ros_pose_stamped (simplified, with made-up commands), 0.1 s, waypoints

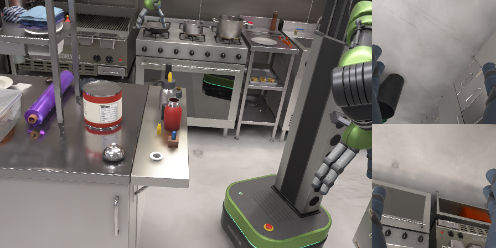R 529 -682 230, 0 0 -100, 100 0 0, 126, tips 0 -75 146, 12 74 147, -12 74 147. L 528 680 230, 0 0 -100, -100 0 0, 126, tips 0 75 145, 12 -74 147, -12 -74 147. Base. Camera 1114 1071 652, -38 -79 -48, -92 39 9
right_pose: {position: {x: 0.5289, y: -0.6824, z: 0.2296}, orientation: {x: -0.707, y: -0.707, z: 0.000, w: 0.001}}
right_gripper: {position: 0.1261}
right_thumb: {thumb_x: 0.0000, thumb_y: -0.0748, thumb_z: 0.1456}
right_index: {index_x: 0.0115, index_y: 0.0736, index_z: 0.1467}
right_middle: {middle_x: -0.0115, middle_y: 0.0736, middle_z: 0.1467}
left_pose: {position: {x: 0.5282, y: 0.6801, z: 0.2300}, orientation: {x: 0.707, y: -0.707, z: -0.001, w: 0.000}}
left_gripper: {position: 0.1261}
left_thumb: {thumb_x: 0.0000, thumb_y: 0.0752, thumb_z: 0.1454}
left_index: {index_x: 0.0115, index_y: -0.0741, index_z: 0.1465}
left_middle: {middle_x: -0.0115, middle_y: -0.0741, middle_z: 0.1465}
base: {forward: 0.0000, left: 0.0000, turn_left: 0.000}

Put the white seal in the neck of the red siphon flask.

right_pose: {position: {x: 0.5290, y: -0.6822, z: 0.2295}, orientation: {x: -0.707, y: -0.707, z: 0.000, w: 0.001}}
left_pose: {position: {x: 0.5290, y: 0.6816, z: 0.2290}, orientation: {x: 0.707, y: -0.707, z: 0.000, w: 0.001}}
base: {forward: 0.0760, left: 0.0706, turn_left: -0.117}
